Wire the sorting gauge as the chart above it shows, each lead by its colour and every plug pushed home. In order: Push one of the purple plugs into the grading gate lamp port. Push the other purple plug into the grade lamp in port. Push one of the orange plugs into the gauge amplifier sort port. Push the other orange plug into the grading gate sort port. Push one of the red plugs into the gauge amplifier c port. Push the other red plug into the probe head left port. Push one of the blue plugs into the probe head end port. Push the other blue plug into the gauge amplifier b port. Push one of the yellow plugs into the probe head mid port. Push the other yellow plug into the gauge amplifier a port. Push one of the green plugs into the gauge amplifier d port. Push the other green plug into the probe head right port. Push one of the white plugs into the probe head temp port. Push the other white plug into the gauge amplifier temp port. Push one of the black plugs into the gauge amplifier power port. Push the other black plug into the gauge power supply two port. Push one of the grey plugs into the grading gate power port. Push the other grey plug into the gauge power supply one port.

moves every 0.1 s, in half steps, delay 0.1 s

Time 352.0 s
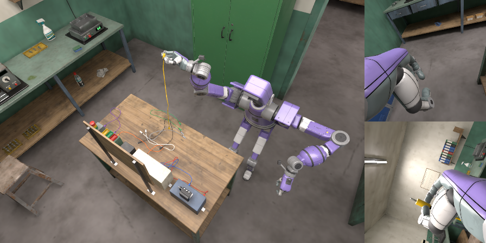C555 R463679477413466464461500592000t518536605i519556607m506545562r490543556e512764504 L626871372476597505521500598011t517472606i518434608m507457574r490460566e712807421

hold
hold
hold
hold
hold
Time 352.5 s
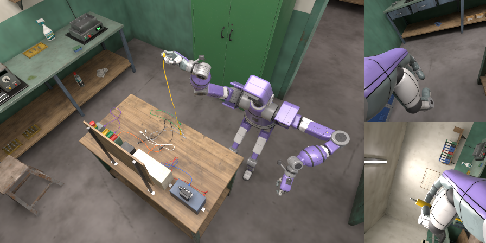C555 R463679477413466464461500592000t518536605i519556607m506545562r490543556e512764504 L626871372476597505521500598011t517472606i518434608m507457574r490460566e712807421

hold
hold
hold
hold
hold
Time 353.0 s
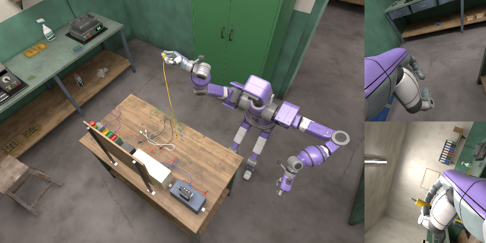C555 R463679477413466464461500592000t518536605i519556607m506545562r490543556e512764504 L626871372476597505521500598011t517472606i518434608m507457574r490460566e712807421

hold
hold
hold
hold
hold
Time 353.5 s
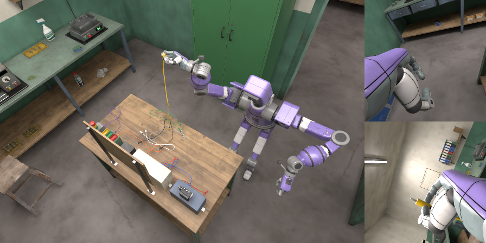C555 R463679477413466464461500592000t518536605i519556607m506545562r490543556e512764504 L626871372476597505521500598011t517472606i518434608m507457574r490460566e712807421

hold
hold
hold
hold
hold
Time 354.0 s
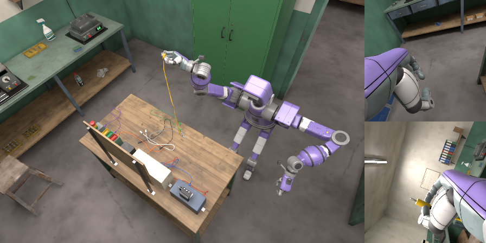C555 R463679477413466464461500592000t518536605i519556607m506545562r490543556e512764504 L626871372476597505521500598011t517472606i518434608m507457574r490460566e712807421

hold
hold
hold
hold
hold
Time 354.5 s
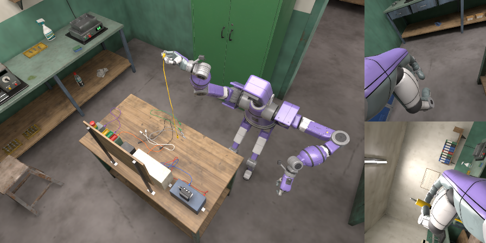C555 R463679477413466464461500592000t518536605i519556607m506545562r490543556e512764504 L626871372476597505521500598011t517472606i518434608m507457574r490460566e712807421

hold
hold
B500500501
B503504506
B507512515
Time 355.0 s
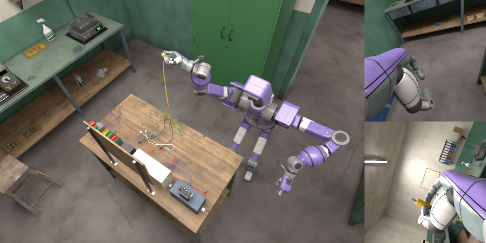C555 R463679477413466463461500592000t518536605i519556607m506545562r490543556e512764504 L627871372476597505521500598011t517472606i518434608m507457574r490460566e712807421

B511520524
B513527532
B516531537
B517533539
B517533539
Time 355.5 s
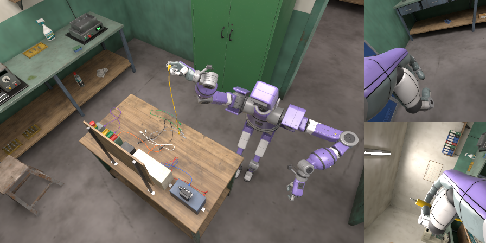C555 R472679452417466455453500588000t518536605i519556607m506545562r490543556e519764483 L645871362476597503512500599011t517472606i518434608m507457574r490460566e725807419

B515530536
B512524530
B509517522
B505510513
hold
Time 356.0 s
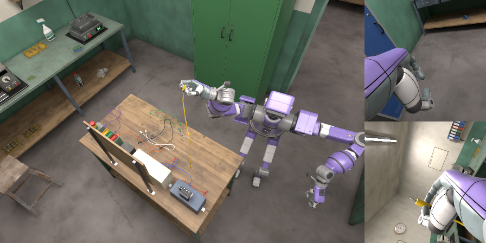C555 R488679419423466446443500582000t518536605i519556607m506545562r490543556e530763456 L670871351476597500499500600011t517472606i518434608m507457574r490460566e743807418

hold
hold
hold
hold
hold
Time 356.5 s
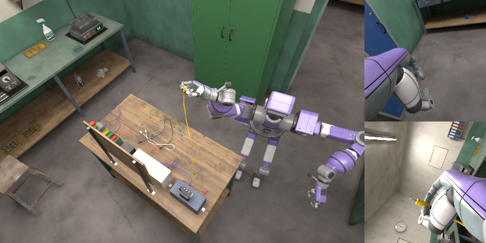C555 R488679418423466445442500581000t518536605i519556607m506545562r490543556e531764455 L671871352476597500499500600011t517472606i518434608m507457574r490460566e744807418

hold
hold
hold
hold
hold
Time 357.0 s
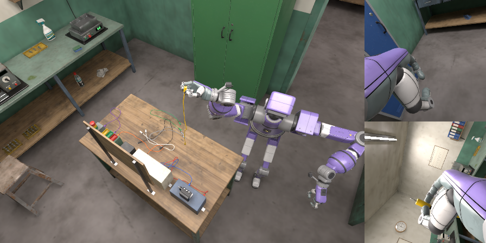C555 R488679418424466445442500581000t518536605i519556607m506545562r490543556e531764455 L671871351476597500499500600011t517472606i518434608m507457574r490460566e744807418

hold
hold
hold
R512524497
R524552494
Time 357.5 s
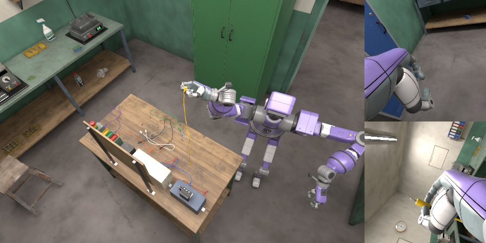C555 R488679418424466445442500581000t518536605i519556607m506545562r490543556e531764455 L671871351476597500499500600011t517472606i518434608m507457574r490460566e744807418

R530576489
R538592486e460556504
R541600484e465556504
R544600486e470556502
R544602486e477552497
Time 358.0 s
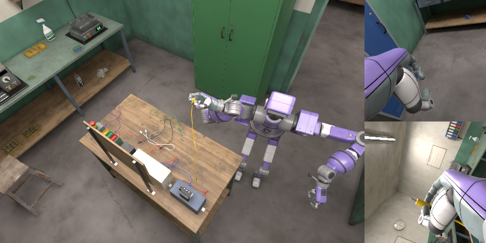C555 R497699415424465445442500581000t518536605i519556607m506545562r490543556e522776455 L671871351476597500499500600011t517472606i518434608m507457574r490460566e744807418

R537596491e484562483
R500580511e479574492
R461560536e467566529
R429538559e460550563
R419518565e463536577
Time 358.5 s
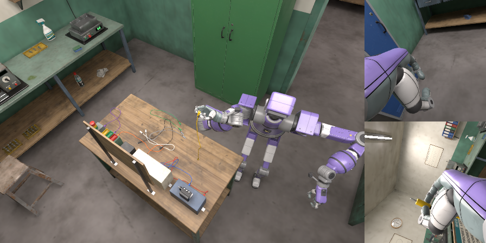C555 R501722417424466445442499581000t518536605i519556607m506545562r490543556e515794456 L672871351476597500499500600011t517472606i518434608m507457574r490460566e744807418

R417512564e468528583
R415512565
R415512567
R419518565501498497500
R440538558505490491500e493524605
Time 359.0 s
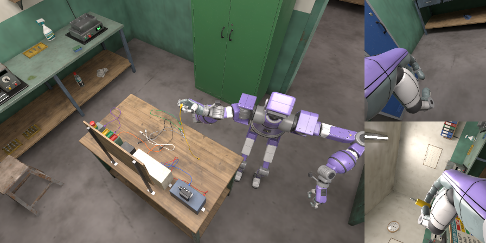C555 R480725432424466445442500581000t518536605i519556607m506545562r490543556e507802478 L671871351476597500499500600011t517472606i518434608m507457574r490460566e744807418

R469560548512482486500
R495572539516476482500
R513576525519472479500
R521576519522472480500
R521578519523472482500
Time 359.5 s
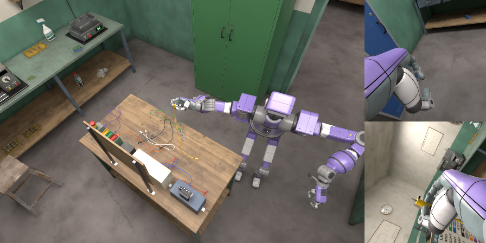C555 R471742445431481430429500570000t518536605i519555607m506545562r490543556e509806510 L671871351476597500499500600011t517472606i518434608m507457574r490460566e744807418

R519580520524472481500e576468631
R520580522524472481500e575484605
R519580520524472481500
R518580521525472483500
R518578521525472487500
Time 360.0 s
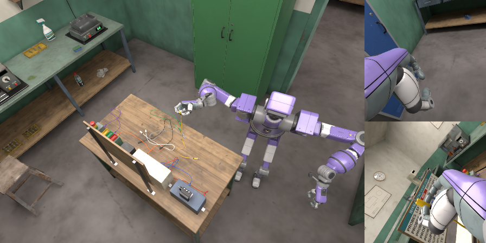C555 R477764450450507414414500550000t518536605i519555607m506545562r490543556e528800542 L671871351476597500499500600011t517472606i518434608m507457574r490460566e744807418

R519576520526472489500
R519578520528472490500
R519580520528470490500
R518580521527470493500
R517576519526472495500e542506521
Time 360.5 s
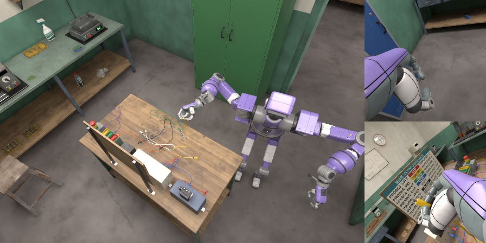C555 R484786455475533409404500526000t518536605i519555607m506545562r490543556e545801556 L671871351476597500499500600011t517472606i518434608m507457574r490460566e744807418

R519578518528472494500e536504517
R519582514531474496500e528500514
R521586504533478495500e513492505
R523590492534482494500e493488494
R523590473535490491500
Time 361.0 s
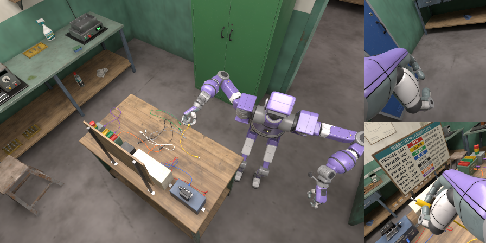C555 R490809459498556417400501503000t518536605i519555607m506545562r490543556e554802560 L671871351476597500499500600011t517472606i518434608m507457574r490460566e744807418

R524590455536498487500
R523584438533506486500
R523576427530512485500
R523572423528516484500e384506406
R521572421527518482500e382530387
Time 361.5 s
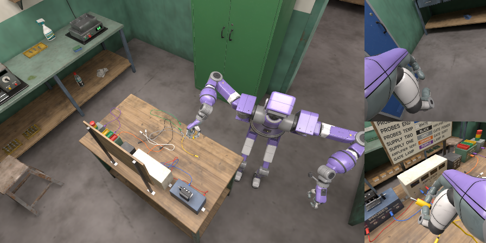C555 R496832447507578438401512504000t518536605i519555607m506545562r490543556e537795549 L671871351476597500499500600011t517472606i518434608m507457574r490460566e744807418

R519570422526516480500
R522574419525514478500
R523572421524514479500
R521570421524512479500
R523572421523512477500
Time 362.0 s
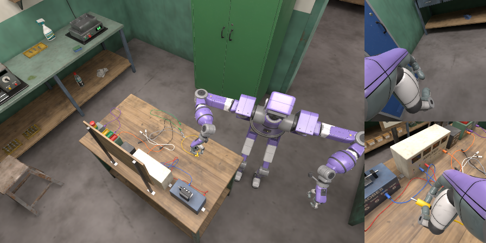C555 R502852427515589456406527523000t518536605i519555607m506545562r490543556e511808517 L671871351476597500499500600011t517472606i518434608m507457574r490460566e744807418

R523572423520510476500
R523572423518512477500
R520572426515514480500e504546398
R517572434510518487500
R514566446504522494500
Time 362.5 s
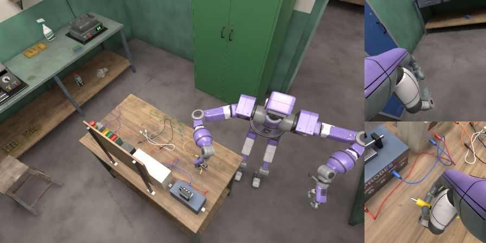C555 R509872407531591471417541539000t518536605i519555607m506545562r490543556e507824485 L671871351476597500499500600011t517472606i518434608m507457574r490460566e744807418

R513564455501524497500
R511558460500524500500
R509550466498522501500
R508542473498518501500
R503520486498510501500
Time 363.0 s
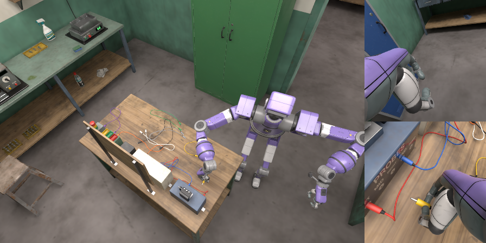C555 R512888394527590467429542556000t518536605i519555607m506545562r490543556e512834470 L671871351476597500499500600011t517472606i518434608m507457574r490460566e744807418

hold
hold
hold
hold
hold
R492504491
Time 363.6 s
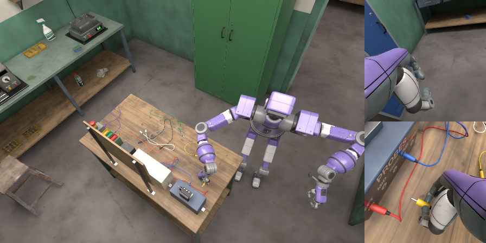C555 R512891392525590465431542559000t518536605i519555607m506545562r490543556e513835469 L671871351476597500499500600011t517472606i518434608m507457574r490460566e744807418

R483510481499498503500
R477514471497496503500
R472514466495496504500
R472510466495498504500
R478506470
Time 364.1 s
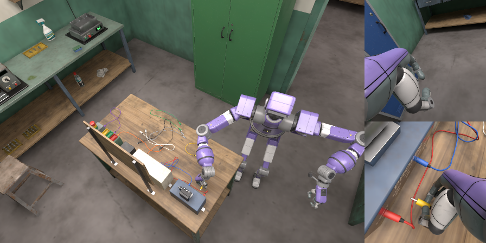C555 R507894386524590464429542556000t518536605i519555607m506545562r490543556e514836465 L671871351476597500499500600011t517472606i518434608m507457574r490460566e744807418

R482504477
R487502484
R491500489e502492488
R494500492t502517492i504482485
hold
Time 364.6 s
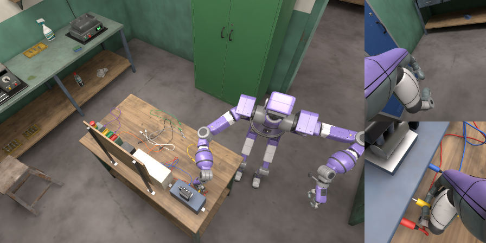C555 R503894381524590463429542556000t518536605i519555607m506545562r490543556e516836459 L671871351476597500499500600011t517472606i518434608m507457574r490460566e744807418

R499500498
hold
hold
hold
R495498493
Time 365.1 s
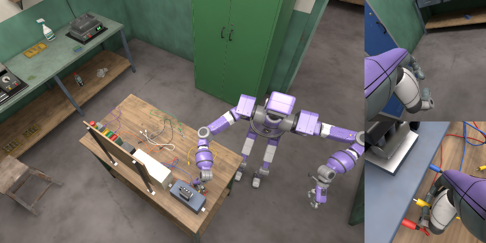C555 R503894381524590463429542556000t518536606i519555607m506545562r490543556e516835459 L671871351476597500499500600011t517472606i518434608m507457574r490460566e744807418

R493498488500498500500
R493498488
R495498489
R495498489
R494498487
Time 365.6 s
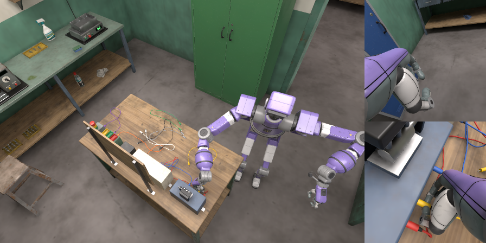C555 R502894379524590463428542556000t517536605i519556607m506545562r490543556e517835457 L672871351476597500499500600011t517472606i518434608m507457574r490460566e744807418

R494498485498500501500
R494496485
R494496485
hold
hold
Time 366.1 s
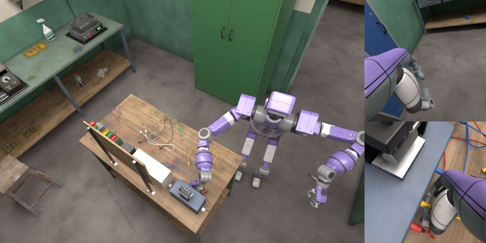C555 R501894378523590463428542556000t516536605i519556607m506545562r490543556e518835456 L672871352476597500499500600011t517472606i518434608m507457574r490460566e744807418

hold
R498500494t504513494i503486490
R499500498500500500500t501505498i501494497
Rt500499500i500501500
R499502498
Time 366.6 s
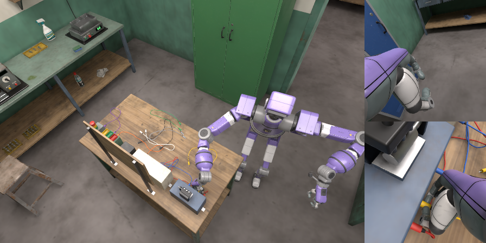C555 R501894378523590463428542556001t516535606i519556607m506545562r490543556e517835456 L672871351476597500499500600011t517472606i518434608m507457574r490460566e744807418

Rt500498500i500502500
R501500502t500497501i500502500
R499490509t500494500i499507500m500499502r500499502
R501476517t501493501i499508500m500499505r500499505
R507464532t501496500i499505500m500499506r500498507
R516458548t501500500m500500506r500498506
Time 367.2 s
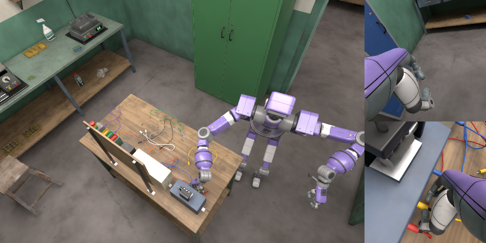C555 R501892380523590463428542556010t516529606i518564607m506544564r490542558e516834458 L671871351476597500499500600011t517472606i518434608m507457574r490460566e744807418

R524456566503496501500m500500506r500499505
R527458578503492503500m500500505
R506470580507484506500m500499504r500500502e475472574
R480482574510474509500m500500502
R462492564511468510500m500500501r500500501
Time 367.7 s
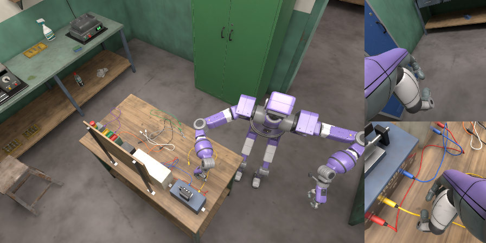C555 R505881397522591466424538552011t517528606i518565607m506544573r490540565e510830475 L671871351476597500499500600011t517472606i518434608m507457574r490460566e744807418

R455498558510468513500
R454502555508468514500
R455502558507468517500
R460506565507468517500
R465510571504468515500
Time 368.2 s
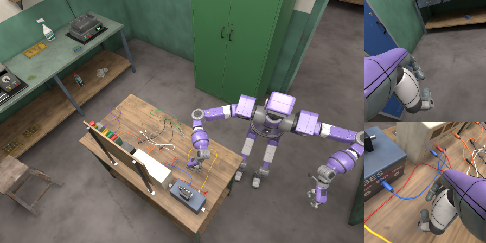C555 R494881414518596480407524529011t517529606i518565607m506544574r490540566e507824492 L671871351476597500499500600011t517472606i518434608m507457574r490460566e744807418

R468516583504468515500
R472518588503468516500
R474520592503468516500
R476518586501470517500
R479516577500474515500
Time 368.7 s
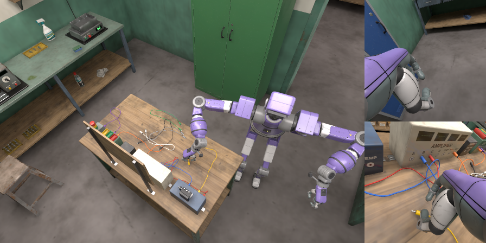C555 R485885436508599488400508501011t517529606i518565607m506544574r490540566e510812514 L671871351476597500499500600011t517472606i518434608m507457574r490460566e744807418

R484512559499480509500
R491508534500488504500
hold
hold
hold
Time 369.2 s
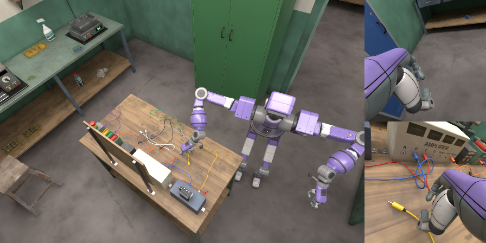C555 R481888449502599488401500485011t517529606i518565607m506544574r490540566e515803524 L671871351476597500499500600011t517472606i518434608m507457574r490460566e744807418

hold
hold
hold
R498500501
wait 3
R502512488
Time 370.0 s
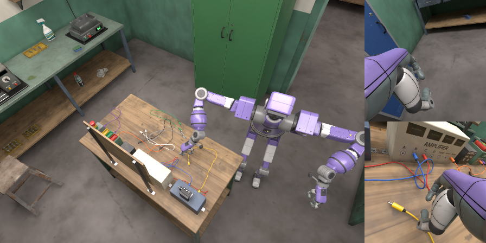C555 R481888449502599488401500485011t517529606i518565607m506544574r490540566e515803524 L671871351476597500499500600011t517472606i518434608m507457574r490460566e744807418

R504526474
R507542460500502500500
R507548456
R507550465
R504544479
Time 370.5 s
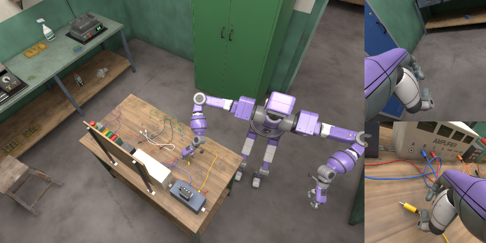C555 R482895442502599488401500486011t517529606i518565607m506544574r490540566e511811517 L671871351476597500499500600011t517472606i518434608m507457574r490460566e744807418

R501532493
R501522497
R502512499
hold
hold
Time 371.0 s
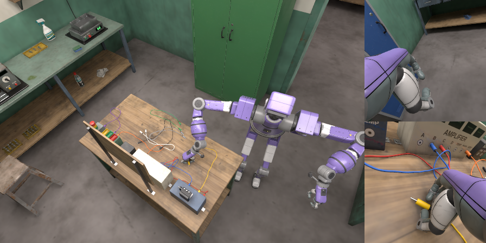C555 R483903439502599488401500486011t517529606i518565607m506544574r490540566e510817513 L671871351476597500499500600011t517472606i518434608m507457574r490460566e744807418

Rt500504501i500496501
hold
Ri500495500
Rt501503500i501495500
Ri501495500
Rt500502500i500495500
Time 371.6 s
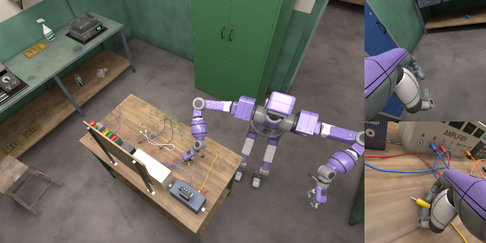C555 R483903439502599488401500486003t517533607i518560608m506544574r490540566e510816513 L672871351476597500499500600011t517472606i518434608m507457574r490460566e744807418

Rt500498500i500499500
Rt500505496i501494496m500500499r500500499
Rt502513492i503487491m500500497r500500497
Rt503519488i504483488
R498494501t502517490i503484490m500500497r500500497
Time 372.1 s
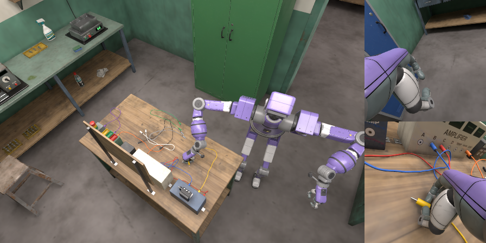C555 R483903439502599488401500486000t518535605i519556606m506544572r490540564e510817513 L671871351476597500499500600011t517472606i518434608m507457574r490460566e744807418

R500484500t502518491i504483490m500500497r500500497
R499466503m500500497
R499448507500502500500m500500497r500500497
R499438509i504483488m500500497r500501497
R499442509500500500500
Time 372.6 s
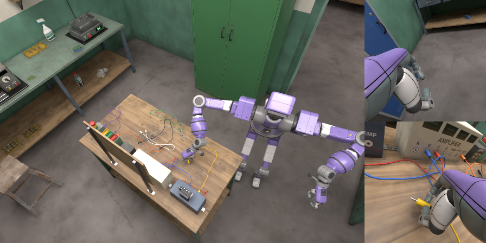C555 R483895440501599488401500487000t517536605i519556607m506544568r490541560e511813516 L671871351476597500499500600011t517472606i518434608m507457574r490460566e744807418

R501460506m500500497r500501497
R501482502
hold
Rm500501498r500501499
hold
R496498500501504502500
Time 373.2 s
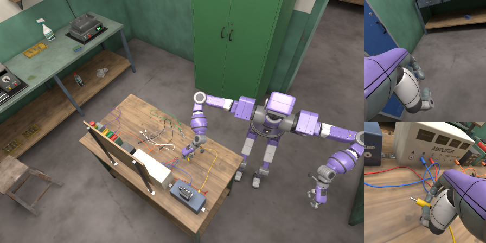C555 R483888441501599488401500487000t517536605i519556607m506544564r490542556e512809519 L671871351476597500499500600011t517472606i518434608m507457574r490460566e744807418

R488498497499514503500
R482500494498524505500
R477502492499534507500
R475500491501538508500
R473500492501538508500
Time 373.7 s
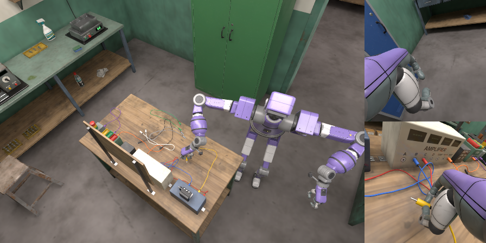C555 R479888440496599487400497503000t517536605i519556607m506545563r490543556e511812515 L671871351476597500499500600011t517472606i518434608m507457574r490460566e744807418

R473500492501538508500
R473500492501538508500e490526452
R474500490501538508500
R474500490503538507500
R471504488503538507500
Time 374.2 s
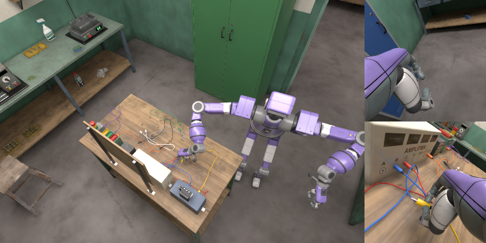C555 R471887438485599491408490538000t517536605i519556607m506545563r490543556e508820504 L671871351476597500499500600011t517472606i518434608m507457574r490460566e744807418

R466506482503538507500
R466512476502530506500
R470518471502514504500
R479514476501504502500
hold
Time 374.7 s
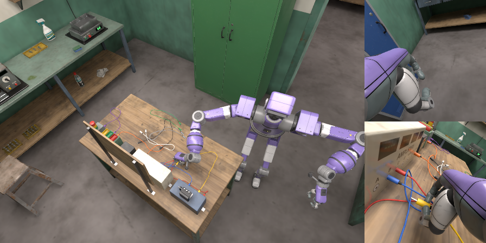C555 R462890433479598499423485562000t517536605i519556607m506545563r490543556e508828489 L671871351476597500499500600011t517472606i518434608m507457574r490460566e744807418

hold
hold
hold
R493506490
R484510478
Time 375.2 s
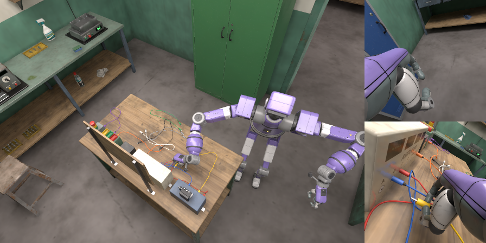C555 R461891431479598499423484562000t517536605i519556607m506545563r490543556e508829487 L671871351476597500499500600011t517472606i518434608m507457574r490460566e744807418

R478512468
R475512463
R475510463
R478508468
R481504476500500500500
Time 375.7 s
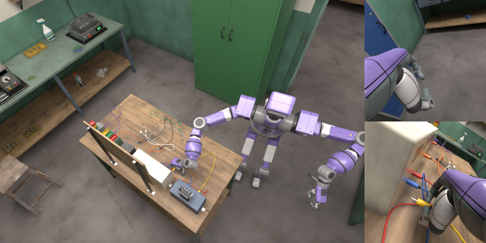C555 R456894424480598499423484562000t517536605i519556607m506545563r490543556e510832477 L671871351476597500499500600011t517472606i518434608m507457574r490460566e744807418

R487500484
R491498489
R495500493
R498500496
hold
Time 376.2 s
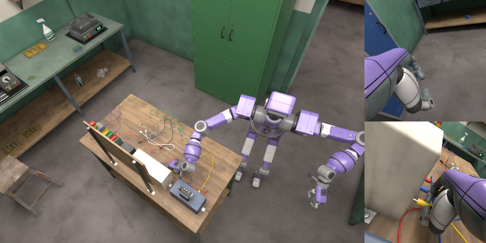C555 R453894419480598499423484562000t517536605i519556607m506545563r490543556e512833471 L671871351476597500499500600011t517472606i518434608m507457574r490460566e744807418

hold
R499502498
R498502494
R495500489
R493498488
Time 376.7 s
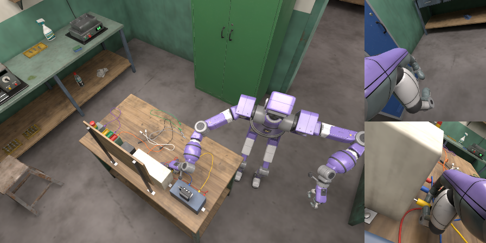C555 R452894419480598499423484562000t517536605i519556607m506545563r490543556e512834471 L671871351476597500499500600011t517472606i518434608m507457574r490460566e744807418

R494500487t504517491i504482487
R495500489
R496500486
R496500485
R495500483
